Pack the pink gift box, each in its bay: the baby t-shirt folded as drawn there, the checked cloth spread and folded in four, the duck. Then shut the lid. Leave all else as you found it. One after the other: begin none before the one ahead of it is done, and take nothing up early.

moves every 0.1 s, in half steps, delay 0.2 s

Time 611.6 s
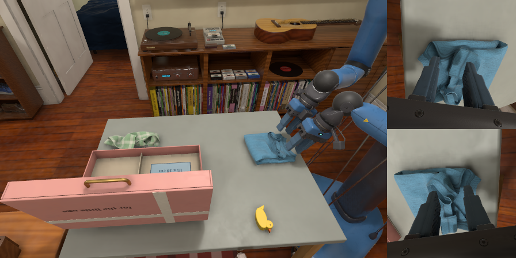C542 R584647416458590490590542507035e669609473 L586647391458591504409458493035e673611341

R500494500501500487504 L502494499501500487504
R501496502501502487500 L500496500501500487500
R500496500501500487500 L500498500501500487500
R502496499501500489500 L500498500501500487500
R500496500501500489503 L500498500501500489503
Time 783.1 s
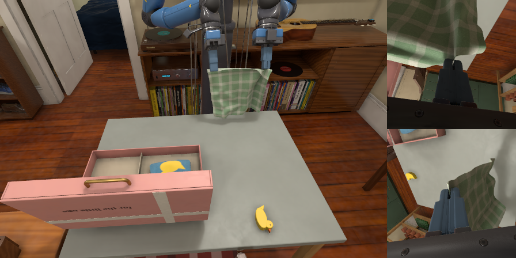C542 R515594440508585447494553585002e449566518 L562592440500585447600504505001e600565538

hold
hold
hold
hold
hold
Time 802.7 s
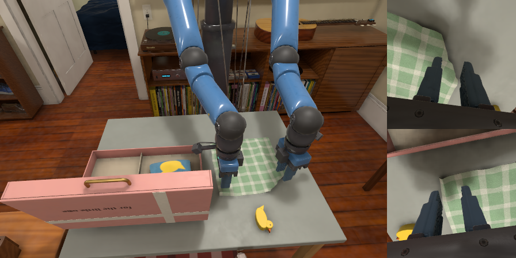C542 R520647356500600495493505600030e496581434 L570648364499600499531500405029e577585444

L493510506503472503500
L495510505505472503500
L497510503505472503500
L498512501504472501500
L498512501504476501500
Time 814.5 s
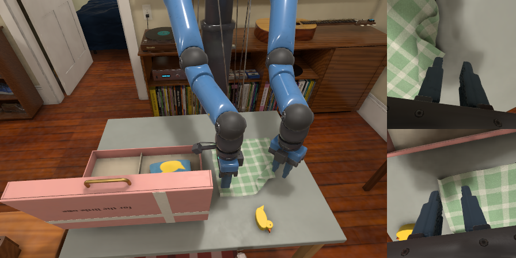C542 R520647356500600495493505600030e496581434 L569650367504600496570494429026e576589449

L500522500
L500520500
L500518500
L500510500
hold
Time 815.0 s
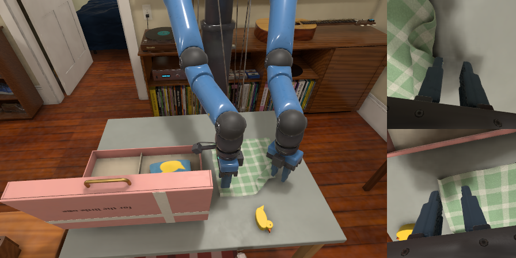C542 R520647356500600495493505600030e496581434 L570656367507599493570490429026e575590450

hold
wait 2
L500502500
L500504500
L500504500
L500502500
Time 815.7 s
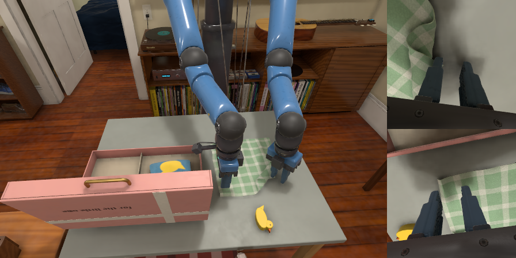C542 R520647356500600495493505600030e496581434 L570658367507599493570490429026e575590450

L500504500
hold
L500506500
hold
L501504502
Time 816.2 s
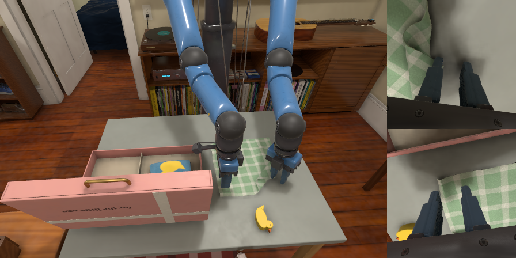C542 R520647356500600495493505600030e496581434 L570659367507599493570490429026e575590450

hold
hold
L501506502
hold
L502504501
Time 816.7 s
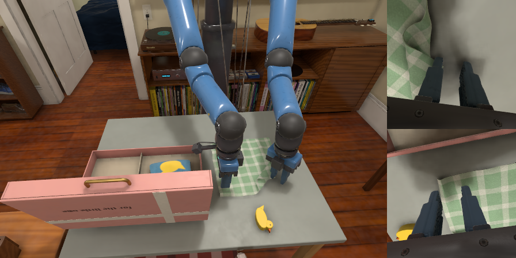C542 R520647356500600495493505600030e496581434 L570659367507599493570490429026e575590449

L505504496
L507504494
L509504493
L510504493
L512504492
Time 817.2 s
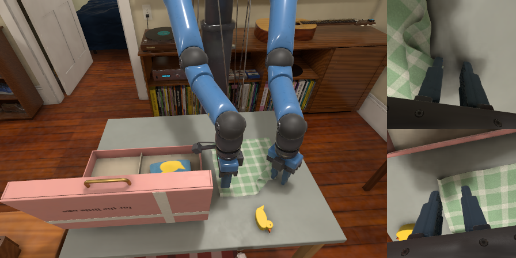C542 R520647356500600495493505600030e496581434 L570659366507600493570490429027e575589449

L512504492
L510504491
L510504491
L510504493
L510504493
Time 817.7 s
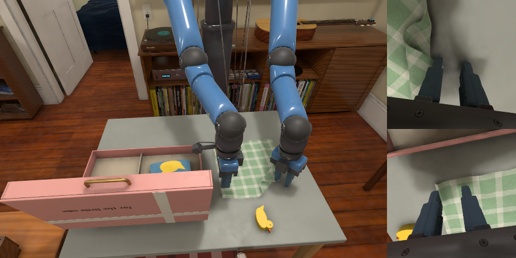C542 R520647356500600495493505600030e496581434 L573659364507600493570490429027e576587446

L510502491
L510502491
L510504493
L510504493
L510502493
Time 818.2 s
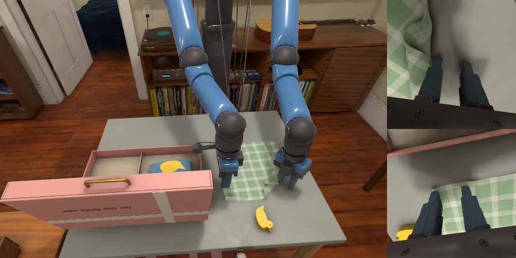C542 R520647356500600495493505600030e496581434 L575659361507600493570490429027e577585443

L510502491
L510502491
L508502492
L508502492
L510502493
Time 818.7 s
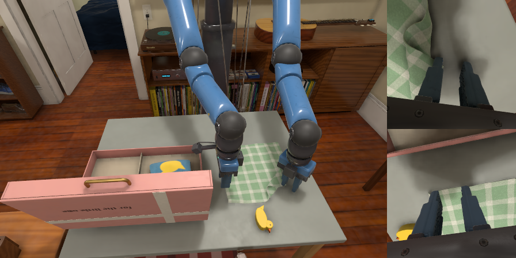C542 R520647356500600495493505600030e496581434 L577659359507600493570490429027e578582441

L510502493
L510502491
L510502491
L510502491
L510502491
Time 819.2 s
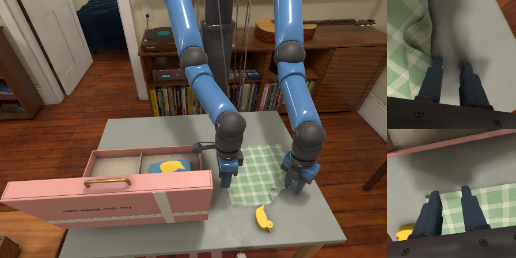C542 R520647356500600495493505600030e496581434 L580659357507600493570490429027e579578438

L509502493
L505502496
hold
hold
L500492500500500500500
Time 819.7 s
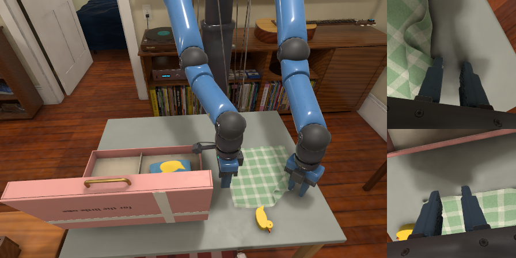C542 R520647356500600495493505600030e496581434 L582659355507600493570490429027e580575434

L500484500
L500480500501502502500
L500478500503502503500
L500480500503508503500
L499484502502516501500
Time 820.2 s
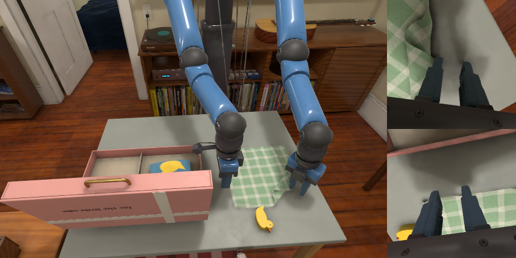C542 R521647356500600495493505600030e496581434 L582656355506600493569491429026e580576436

L497488503502522501500
L497488503502526501500
L495488505502528501500
L494490510504528501503
L493492510502530501500
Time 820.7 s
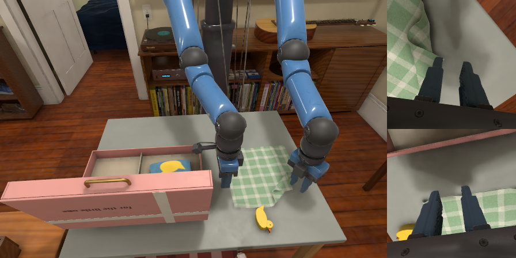C542 R520647356500600495493505600030e496581434 L581652355504600495557494418026e581577436

L491492511502530501500
L491492511502528501500
L491494511502526501500
L489496513502524501500
L489496513502522499500
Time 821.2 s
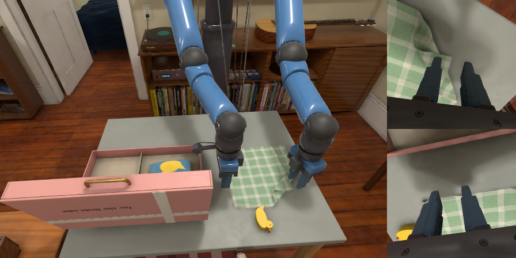C542 R520647356500600495493505600030e496581434 L579649358501600497532497405029e581580438

L489498513502522499500
L491500511502518501500
L495500505502510501500
hold
hold
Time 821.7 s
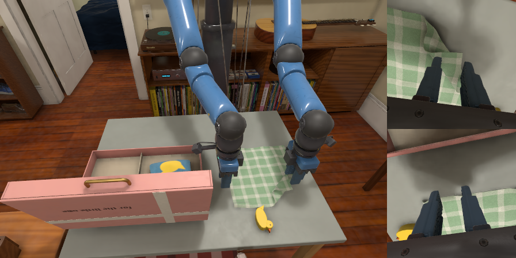C542 R520647356500600495493505600030e496581434 L576649361500600499512499401029e580582441

R508500521498500501500 L501502496496500499500
R517502545496500499500 L502506491489502499500
R519506561496500499500 L503508489487502499500
R522506564496500499500 L505506488485502498500
R523510566496500499500 L506510486483502499500
